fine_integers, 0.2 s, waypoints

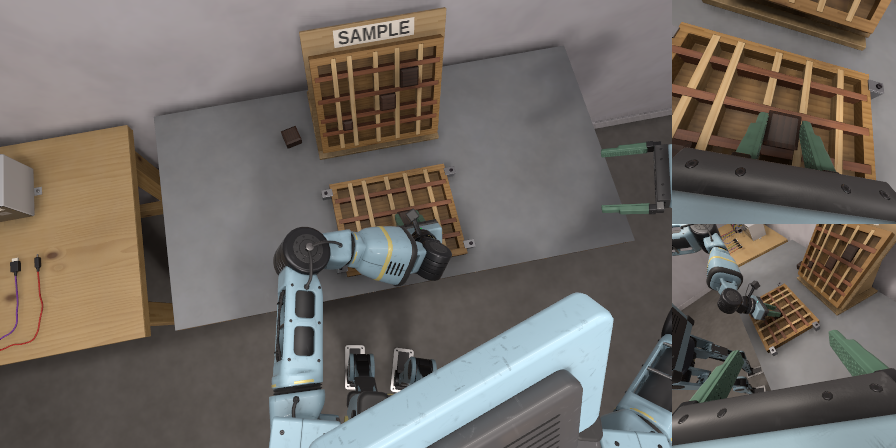R 531 -314 349, 5 82 -58, 100 -9 -3, 110. L 502 38 56, 65 16 -74, 26 -96 2, 41. Base. Camera 231 212 1113, 22 2 -98, 7 -100 0
53143,-31418,34897,-17334,-15596,-8648,11000,50235,3775,5581,-28319,-3895,-11020,4094,0,0,0

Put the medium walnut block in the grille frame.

53102,-31374,34981,-17332,-15604,-8658,11000,50253,3761,4792,-28259,-3775,-10729,3097,9,1,-1
